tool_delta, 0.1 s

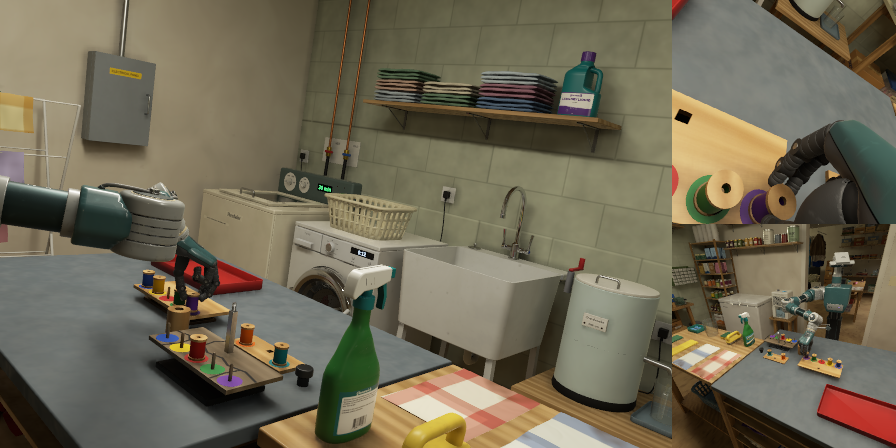R -261 381 1215, 0 100 -1, 86 1 50, 22, tips 15 28 124, 24 64 126, 6 65 125, -10 42 58, -22 42 52. Base. Camera 454, 2 15 99, 99 -15 0

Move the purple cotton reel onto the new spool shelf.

R500500503500500500485t500506499i500498500m500496499r500500500l501500500 B500500500
